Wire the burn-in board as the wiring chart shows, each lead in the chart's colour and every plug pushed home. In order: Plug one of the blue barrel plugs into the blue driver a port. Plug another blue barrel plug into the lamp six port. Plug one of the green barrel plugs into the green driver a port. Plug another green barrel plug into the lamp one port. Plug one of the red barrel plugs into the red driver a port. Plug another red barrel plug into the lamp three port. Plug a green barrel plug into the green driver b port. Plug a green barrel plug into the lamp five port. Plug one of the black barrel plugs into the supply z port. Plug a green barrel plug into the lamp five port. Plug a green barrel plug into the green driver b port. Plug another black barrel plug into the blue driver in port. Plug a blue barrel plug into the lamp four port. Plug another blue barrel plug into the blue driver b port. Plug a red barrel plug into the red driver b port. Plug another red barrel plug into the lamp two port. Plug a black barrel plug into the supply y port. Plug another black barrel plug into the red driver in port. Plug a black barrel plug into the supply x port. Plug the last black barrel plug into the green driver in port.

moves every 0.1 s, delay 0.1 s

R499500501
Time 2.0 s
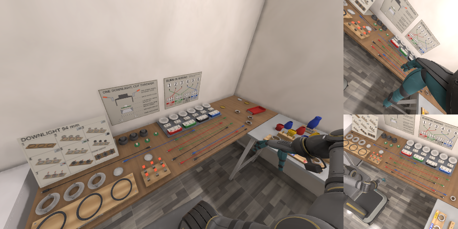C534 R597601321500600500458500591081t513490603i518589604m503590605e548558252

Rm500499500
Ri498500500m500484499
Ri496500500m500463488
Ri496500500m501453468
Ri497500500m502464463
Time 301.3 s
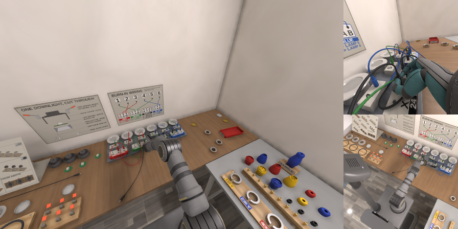C536 R474680420475557578594495533001t517529591i515548592m505538552e499606327

hold
R500502500i505479485
R501501500t499516490i503485489m500499502
R501500500t498504498i501497497m500498506
R502498499t497495499i499507499m500500507
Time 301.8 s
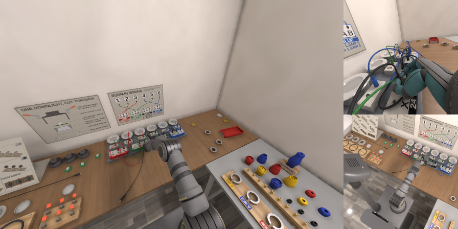C536 R474680420475557578594495533001t517529591i515548592m505538553e499606327

R503489494t497493500i499508499m500501506
R505478488t497493500i498509500m500500505
R507461481i499507500
R507450475500499500500t500499500i499504500
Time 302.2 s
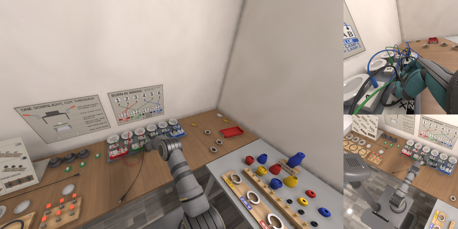C535 R475675421475557578594496533010t514523590i515555591m505537561e500600328

R506447471499494499500i500499500
R504450469499488498500
R502458467499482496500t500501500
R500465465499478495500
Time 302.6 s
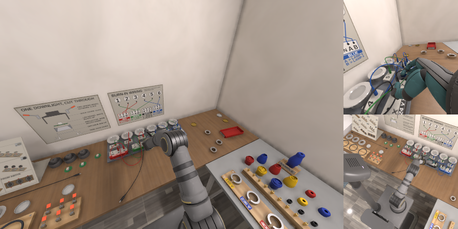C536 R477662410472558577592495538012t514522590i514557591m505536562e504586320

R496473463499475494500
R493479461498474494500
R490486459498474494500
R488490458498474494500
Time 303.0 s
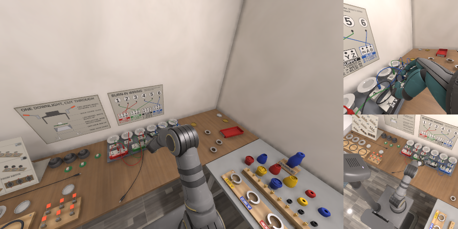C536 R475652399457560567580490560011t514523590i514556591m505536562e509572310

R485495457498473495500
R483498458498473495500
R482501459498473495500
R481502459499473494500
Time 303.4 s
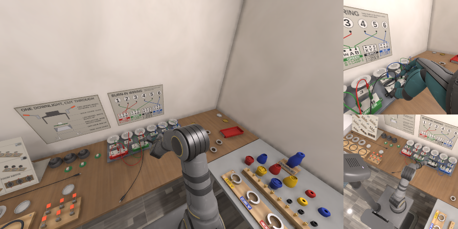C536 R470650385444564552559487580011t514523590i514556591m505536562e514565301

R480504460499474494500
R479505460499474494500
R479507461498474495500
R478507462498473495500
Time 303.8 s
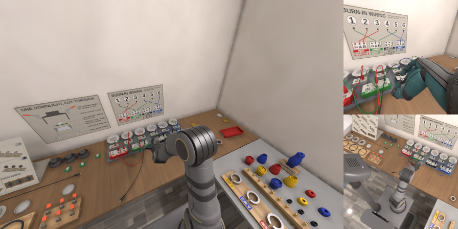C536 R463651372436569534534485593011t514523590i514556591m505536562e516562296

R478508462498473495500
R478509462498473495500
R478510462499473495500
R478511463499473494500
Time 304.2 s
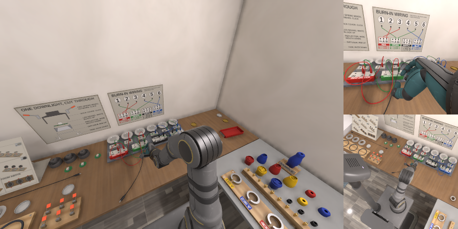C536 R456654360433573514505486599011t514523590i514556591m505536562e518561294

R478512463499473494500
R479513463498473494500e506505511
R479514462498473495500
R479515463498474495500
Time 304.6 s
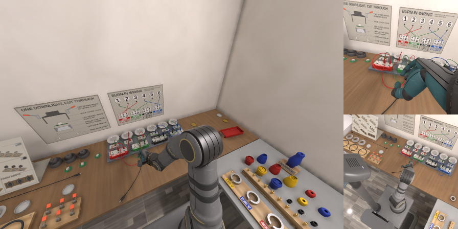C536 R449658347437577494476487596011t514523590i514556591m505536562e519561296

R479516463498474495500
R479517463499473495500
R480518464499473495500
R481520465499473495500
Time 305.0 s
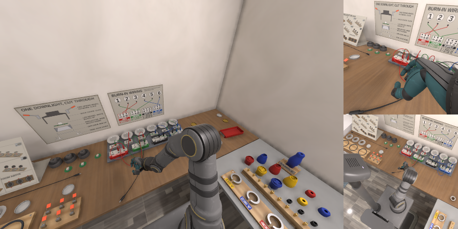C536 R443663335446580476449491586011t514523590i514556591m505536562e520564301

R481522466498474494500
R482525466498474494500
R484528468499475495500
R485532470499478496500
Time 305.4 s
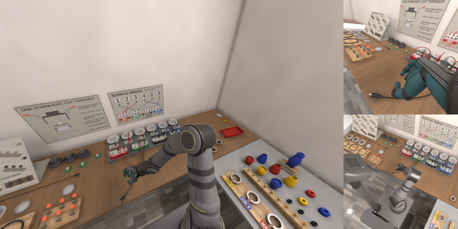C536 R437670323460583461427496568011t514523590i514556591m505536562e520570310

R488534474499484497500
R491536480
R495532486
R497526492
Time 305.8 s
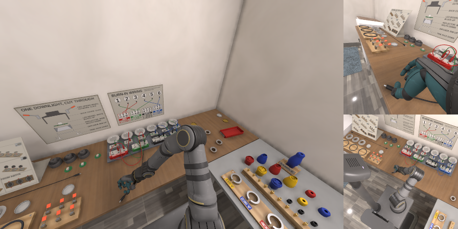C536 R433680314471584453415500552011t514523590i514556591m505536562e517579319

R499517497
hold
hold
hold
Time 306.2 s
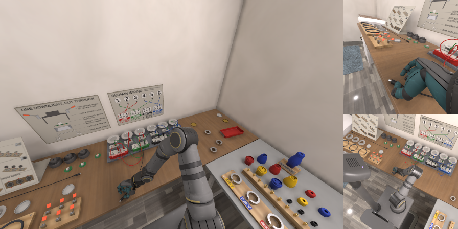C536 R433687312472584453414500551011t514523590i514556591m505536562e511583320

hold
R500506501500499500500
R500512501500498500500
R500515501
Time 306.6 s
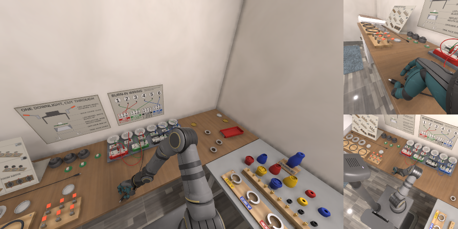C536 R433688312472584453414500551011t514523590i514556591m505536562e511583321

R500514501
R500511500
R500509500
R501506500
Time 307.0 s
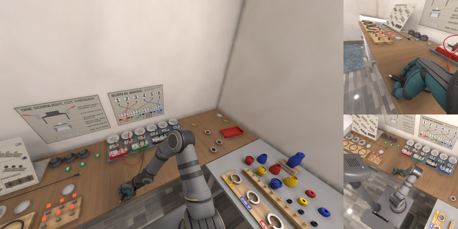C536 R432692312473584453413500550011t514523590i514556591m505536562e510587323

hold
hold
Rt500502499i501497499
Rt500506498i501493498m500500498
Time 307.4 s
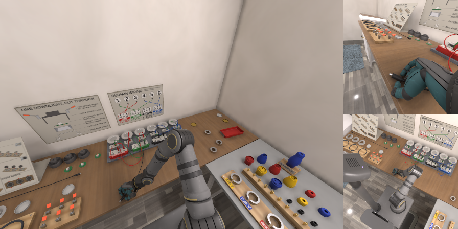C536 R432693312473584453413500550010t515523590i514556591m505536562e509588323

Rt501510496i502490496m500500497
Rt499498501i499502501m500500501
Rm500500502
Ri499502502
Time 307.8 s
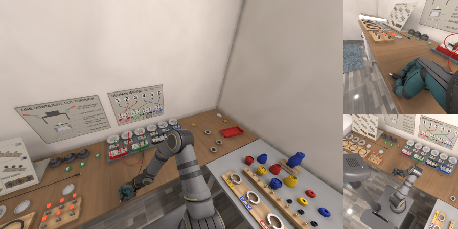C536 R433694312473584453413500550004t515528589i515552590m505536561e509588323

Rt500503499i501494499m500500499
Rt501510496i502488495m500500497
Rt502515493i503485492
Rt502514494i503488494m500500497
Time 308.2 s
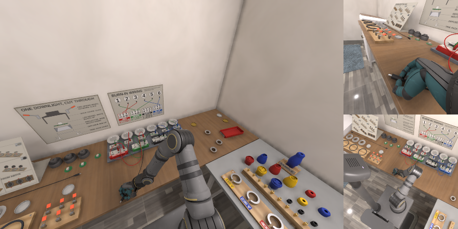C536 R433694312473584453413500550001t515528588i516548589m505536560e509588323

Rt501509497i501492497m500500497
Rt501505498i501495498
R500496500m500500497
R500492500
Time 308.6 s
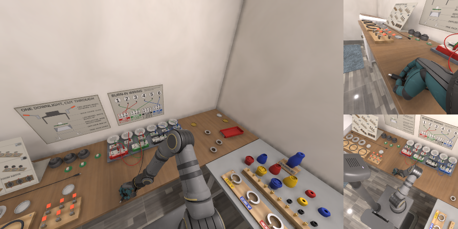C536 R433693312473584453413500550001t515529589i515548591m506536557e509588323

R500485500t500507498i501493497m500500497
R500480500
R501475500
R501471500
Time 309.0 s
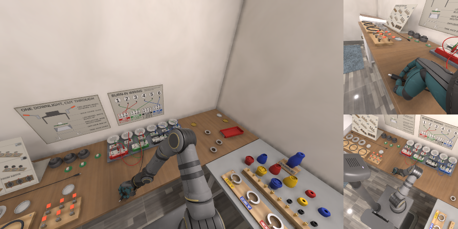C536 R432689312473584453413500550000t514529590i515548591m506536554e510586322

R501476501m500501499
Rt501508496i501492496
Ri501493496m500501499
hold
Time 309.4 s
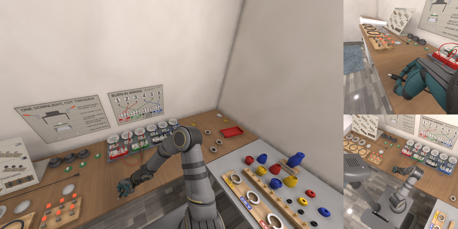C536 R433682312473584453413500550001t514529590i515548591m506537553e515581320

hold
R499488501506499499500
R496476504512497498500
R492465509518495496500
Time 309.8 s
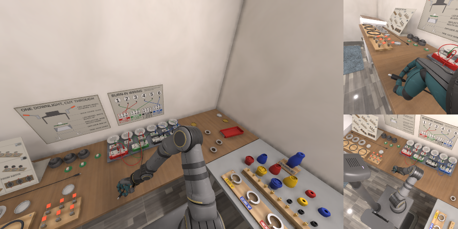C536 R432681313474585455413499550001t514529590i515548591m506537553e515580319

R487461514521494495500
R482462520523495494500
R479465524524495494500
R476469528524494494500
